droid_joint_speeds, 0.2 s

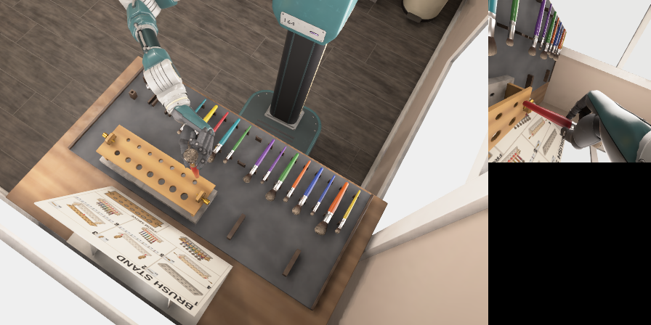R joints 51 54 -53 113 90 -28 -96, 584 -43 210, 88 33 -33, -34 94 2, 6, tips 15 32 124, 15 60 125, 7 45 63, -10 43 56, -22 42 51. Torso joints 655. Base. Camera 857 191 1083, -36 -14 -92, -48 88 6

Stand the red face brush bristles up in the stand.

[-0.04, -0.27, 0.14, -0.48, 0.49, -0.04, -0.88, 1.00, 0.000, 0.000, 0.000, 0.000, 0.000, 0.000, 0.000, 0.000, 0.000, 0.000, 0.000, 0.000, 0.000, 0.000, 0.000, 0.000, 0.000, 0.000, 0.00]
